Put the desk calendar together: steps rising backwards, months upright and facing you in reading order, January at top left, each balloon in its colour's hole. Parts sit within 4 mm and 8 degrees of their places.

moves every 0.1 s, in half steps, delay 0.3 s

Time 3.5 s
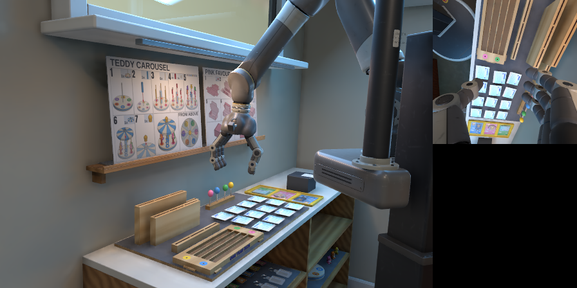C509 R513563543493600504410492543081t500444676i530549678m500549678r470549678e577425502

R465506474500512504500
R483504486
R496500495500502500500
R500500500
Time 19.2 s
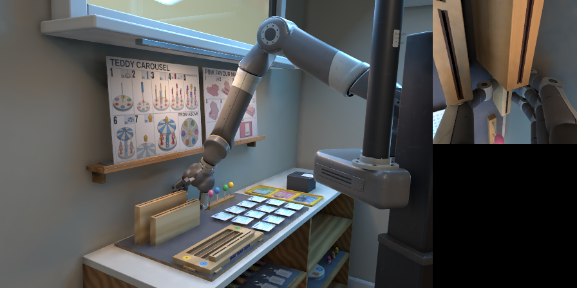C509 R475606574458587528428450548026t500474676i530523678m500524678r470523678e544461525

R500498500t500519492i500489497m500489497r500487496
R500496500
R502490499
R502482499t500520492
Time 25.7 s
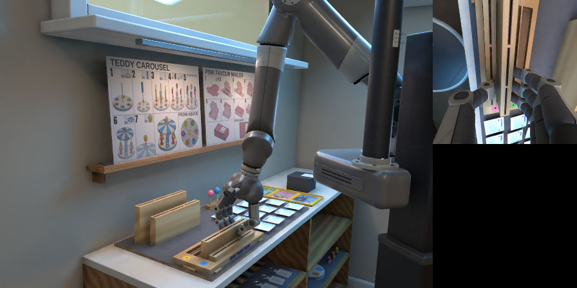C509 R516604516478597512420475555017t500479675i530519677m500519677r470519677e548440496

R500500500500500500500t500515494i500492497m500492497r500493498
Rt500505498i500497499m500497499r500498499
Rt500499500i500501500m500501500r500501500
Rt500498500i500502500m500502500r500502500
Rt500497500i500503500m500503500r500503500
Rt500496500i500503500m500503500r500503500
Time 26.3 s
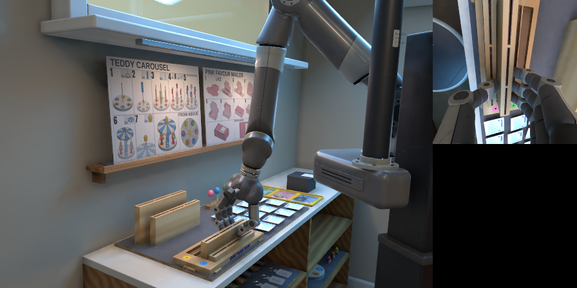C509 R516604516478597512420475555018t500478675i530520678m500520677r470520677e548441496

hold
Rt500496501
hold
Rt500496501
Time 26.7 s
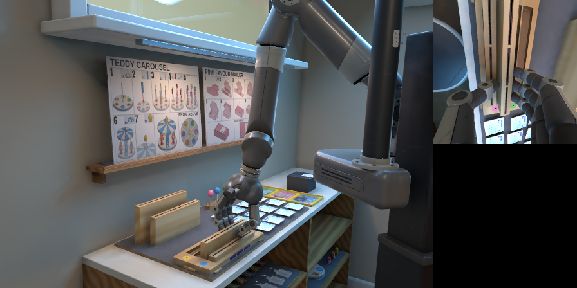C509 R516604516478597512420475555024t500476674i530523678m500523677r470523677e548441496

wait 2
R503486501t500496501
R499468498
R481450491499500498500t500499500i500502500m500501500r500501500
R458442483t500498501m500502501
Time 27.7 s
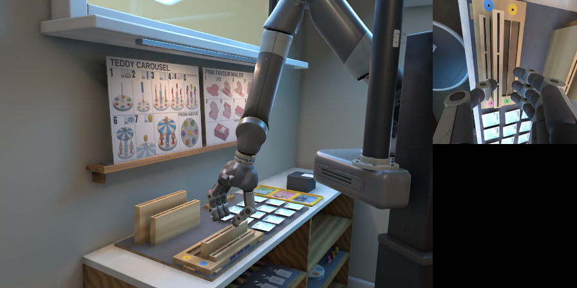C509 R507592512480597511420477555031t500471676i530525678m500525678r470525678e556433490

R406462460498500494500e483512477
R404464461e479516481
R400472465498500496500
R397484473498500496500
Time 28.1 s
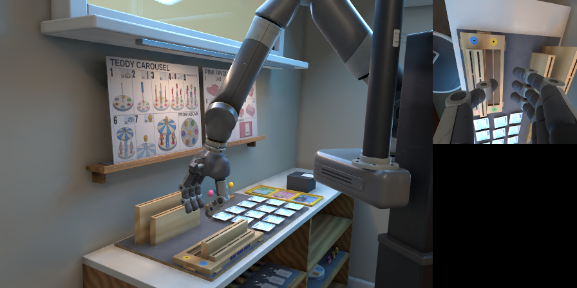C509 R487583503484598510419481556029t500473675i530525678m500525678r470525678e553434484

R395502485498498496500
R396518493
R402530499499500498500
R411536502
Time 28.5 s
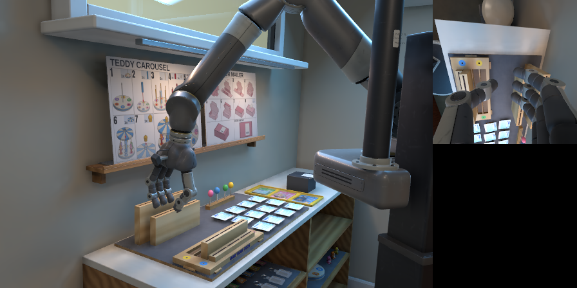C509 R464580497487599509418485555030t500473675i530525678m500526678r470525678e543442482

R442538501
R473536503
R494522501499500503500
R500508500
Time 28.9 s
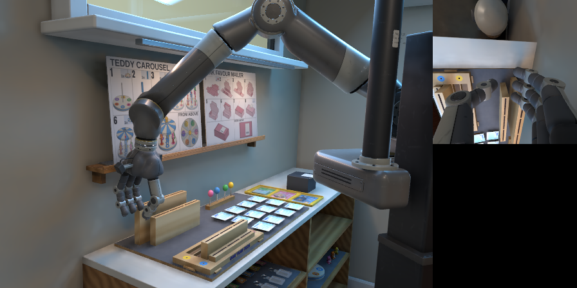C509 R445587497490599508418487556030t500473675i530525678m500526678r470525678e530458482

hold
hold
hold
hold
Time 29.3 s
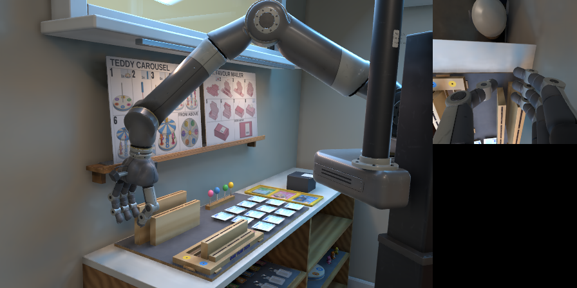C509 R444590497489599508418486556030t500473675i530525678m500526678r470525678e529460483

hold
R512488497
R525474498
R545464509499498498500
R557462525
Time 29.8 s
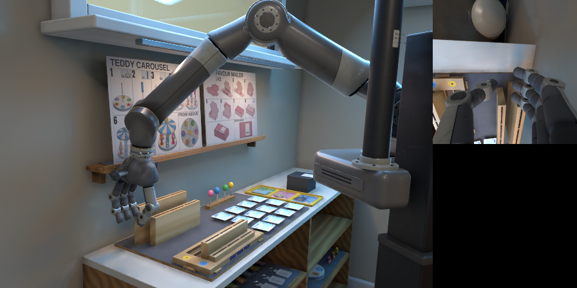C509 R445589497488599508418486556030t500473675i530525678m500526678r470525678e530459483

R560474552
R559488575497500499500
R555498585
R552500589497500499500
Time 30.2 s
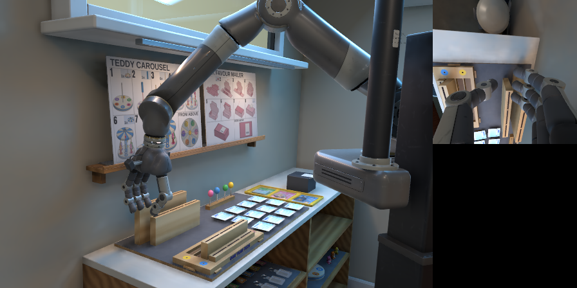C509 R456582502489599507418486555030t500473675i530525678m500526678r470525678e538448486

R553502586
R555504585
R555506585
R553506586
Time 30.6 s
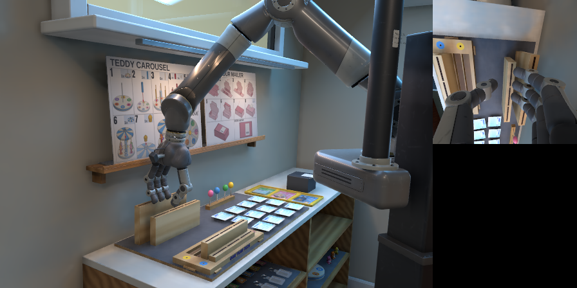C509 R468582521489599506417488555030t500473675i530525678m500526678r470525678e544444498

R555508585503502501500
R555508585
R556508583503502501500
R551510582
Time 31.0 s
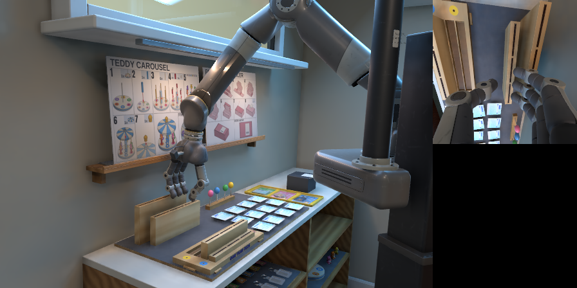C509 R480584541488599506418487555030t500473675i530525678m500526678r470525678e550443508

R531508576
R508508564502500499500
R495518539
R495528513
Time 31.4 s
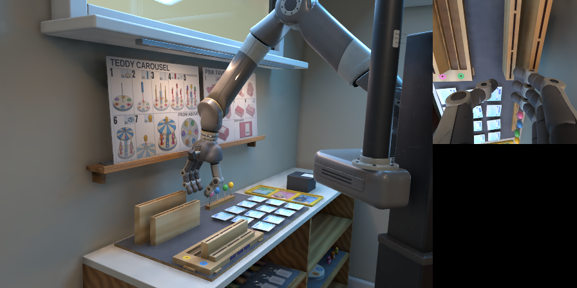C509 R491585559488599507418486556030t500473675i530525678m500526678r470525678e555444518

R498520501
R499508498
hold
hold
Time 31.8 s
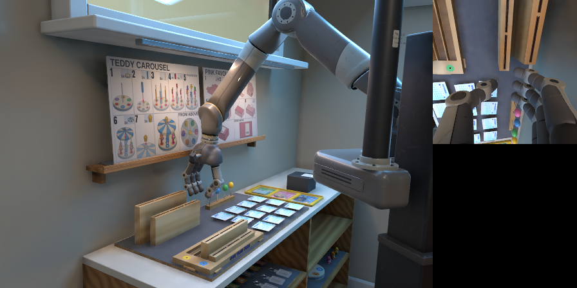C509 R490590564489599508418486556030t500473675i530525678m500526678r470525678e553448521

hold
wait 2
R512490488499502498500
R518480470501504497500
R504478444
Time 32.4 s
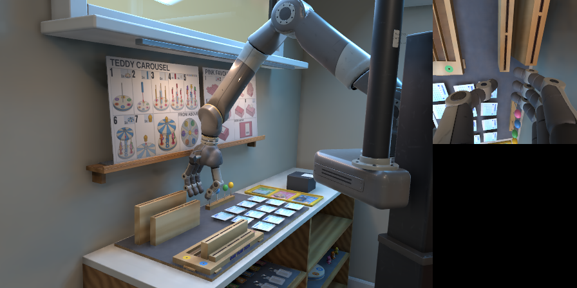C509 R490590564488599508418486556030t500473675i530525678m500526678r470525678e553448521

R483484420502502499500
R458494409503500501500
R445500408503498503500
R440502408503498501500
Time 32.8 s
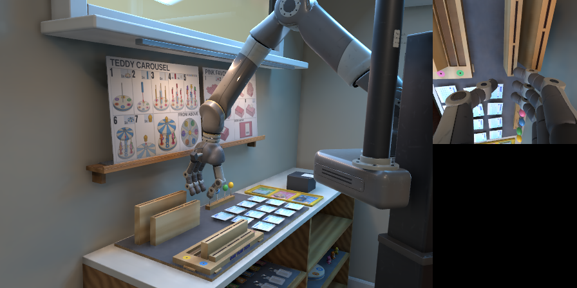C509 R490586552489599509419486557030t500473675i530525678m500526678r470525678e553443513

R438500407503498501500
R437498410
R435496411500498500500
R434494413
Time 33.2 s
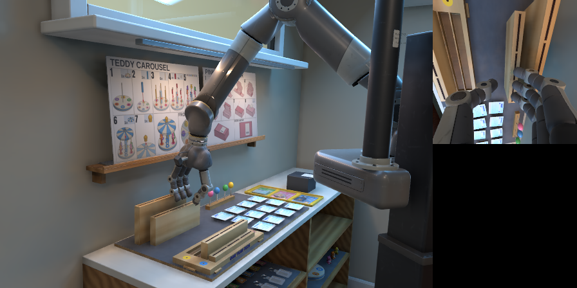C509 R477586532488599511419484556030t500473675i530525678m500526678r470525678e546444499

R434494413497500499500
R433492411497500497500
R433494416
R429500437497500499500
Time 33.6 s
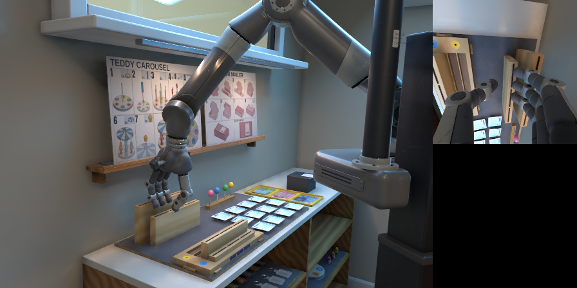C509 R462585512488599511418484556030t500473675i530525678m500526678r470525678e539447488

R430510460496500502500
R454524485497498503500
R482532499
R497522503
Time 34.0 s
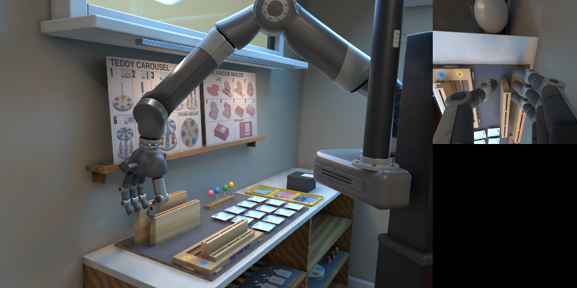C509 R447585497490599509418487556030t500473675i530525678m500526678r470525678e531456482

R501510502
R500502500
hold
hold
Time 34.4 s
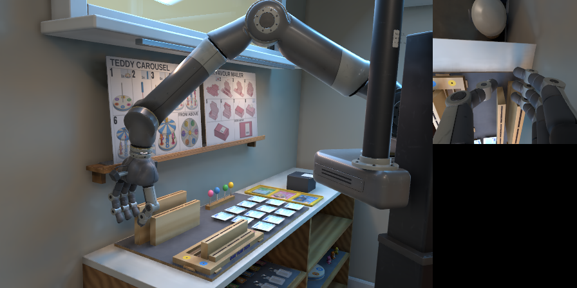C509 R444590497489599508418486555030t500473675i530525678m500526678r470525678e529460482

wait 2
R502514499
R503530501
R504536505
R506530508
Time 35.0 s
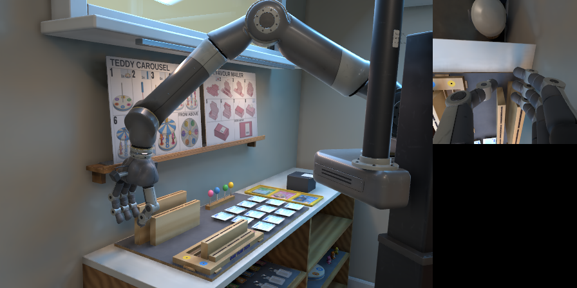C509 R445591497488599508418486555030t500473675i530525678m500526678r470525678e529461482

R513516514
R515504520
R517500525
R519500529r500500501
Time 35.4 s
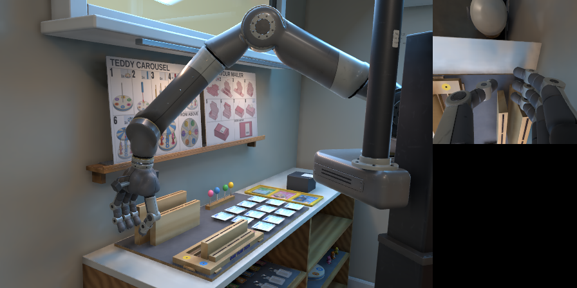C509 R446598499489599508418486555030t500473675i530525678m500526678r470525678e527463484

R518500527
R518500527
R518500527
R518500527
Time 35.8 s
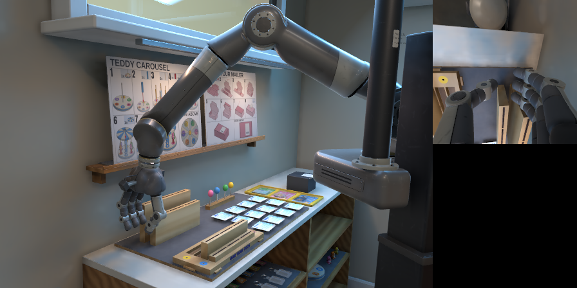C509 R450598504488599508418486555030t500473675i530525678m500526678r470526678e528461487

R518498527
R518498527
R518500527
R518500527
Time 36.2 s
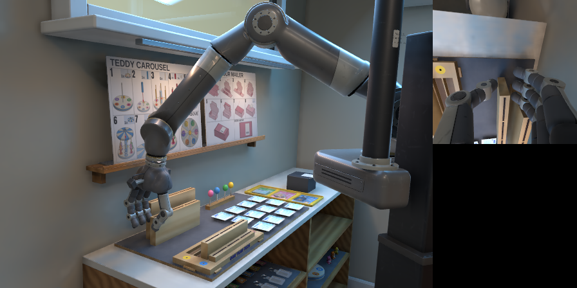C509 R453598510488599508418486555030t500473675i530525678m500526678r470526679e530460490

R518500527r500499499
R520500526
R518498527
R517498525
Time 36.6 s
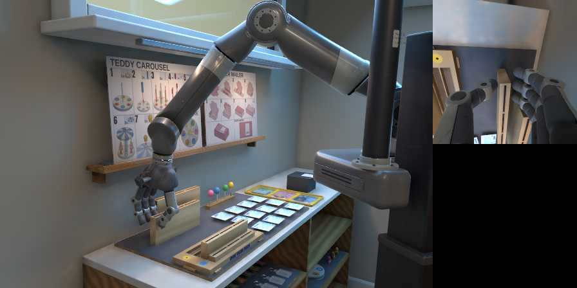C509 R457598516488599508418486555030t500473675i530525678m500526678r470525678e532458494

R518500527
R518500527r500501500
R517500525
R516500521
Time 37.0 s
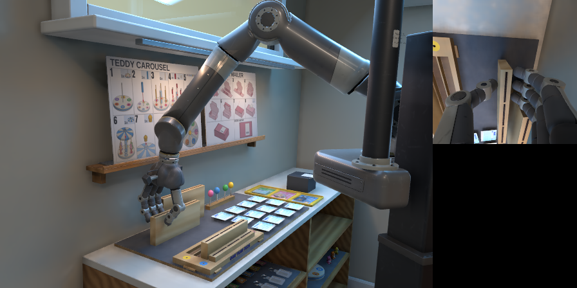C509 R461598522488599508418486555030t500473675i530525678m500526678r470524678e534457498

R506500508
R498500496r500500501
hold
R498500496
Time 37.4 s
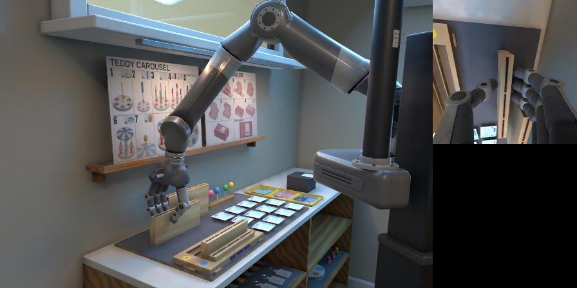C509 R464598526488599508418486555030t500473675i530525678m500526678r470525678e535456500

hold
hold
hold
hold
hold
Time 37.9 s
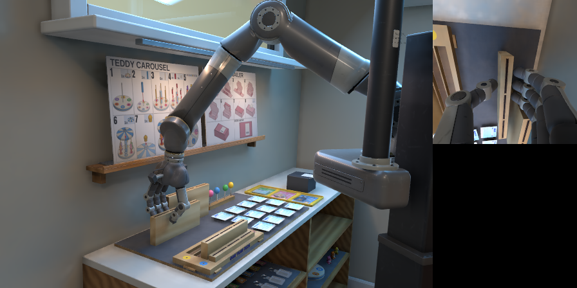C509 R464598525489599508418486555030t500473675i530525678m500526678r470525679e535456500

R500498500r500498499
Rt500504499i500497499m500497499r500496499
Rt500502501i500497500m500497500r500496500
Rt500504500i500495500m500496500r500495500
Rt500504500m500496500r500495500
Rt500505500i500495500m500496500r500495500
Rt500499500i500495500m500496500r500499500
Ri500501500m500496500
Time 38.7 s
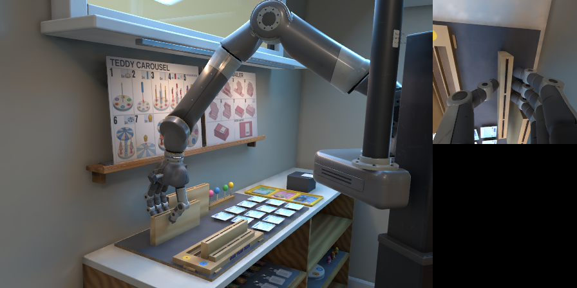C509 R464598525489599508418486555023t500476676i530522678m500522678r470521678e535456500

Rt500503499i500499499m500499500r500497499
Rt500513496i500495498m500497499r500493498
Rt500522492i500489497m500492497r500489496
Rt500524490i500487496m500489496r500487495
R500496500
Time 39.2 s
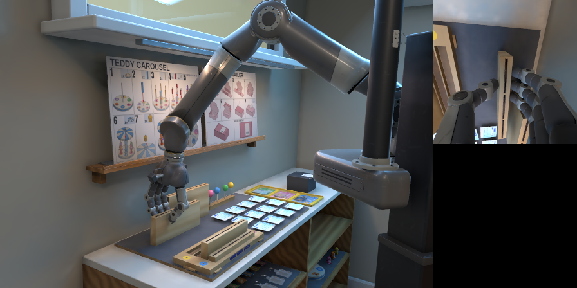C509 R464598525489599508418486555019t500477676i530519678m500519678r470519678e535456500

R500492500m500488495r500486495
R500486500
R500480500m500489496
R500476500
R500474500
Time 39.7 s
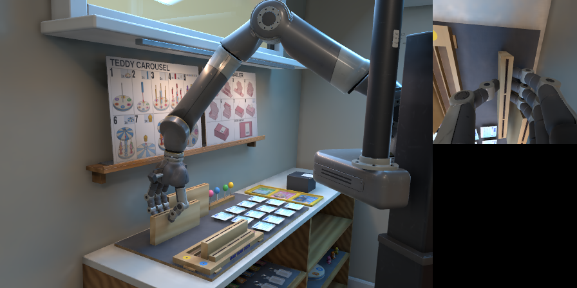C509 R463597525489599508418486555016t500479675i530518678m500518678r470518678e536455500

R500478500
R500484500
hold
R501496502
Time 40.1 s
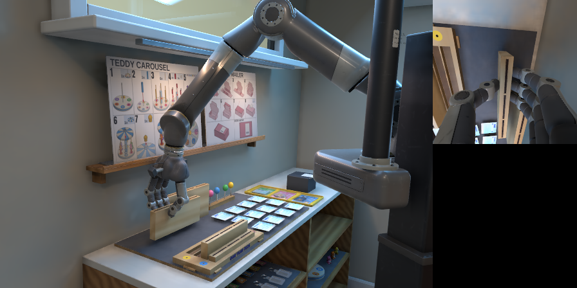C509 R463592525488599508418486555016t500479675i530518678m500518678r470518678e538452499

hold
hold
R510498483504502498500
R524498465
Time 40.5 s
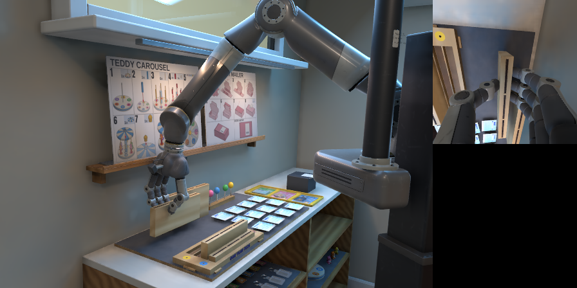C509 R463591525488599508418486555016t500479675i530518678m500518678r470518678e538452499

R552494453501500497500
R576492454497498499500
R586498447497498497500
R588504442500498496500
